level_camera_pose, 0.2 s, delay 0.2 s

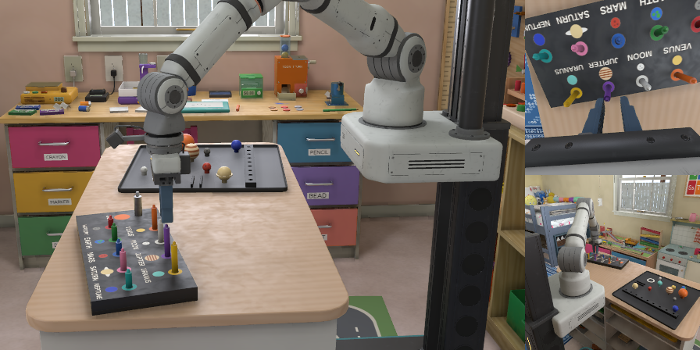R -175 444 1181, 0 100 0, -21 0 98, 23. Base. Camera 553, 0 30 95, 100 -1 0
R456611545500600500479500598023 B500500500

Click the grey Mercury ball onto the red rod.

R457606567500600500479500598036
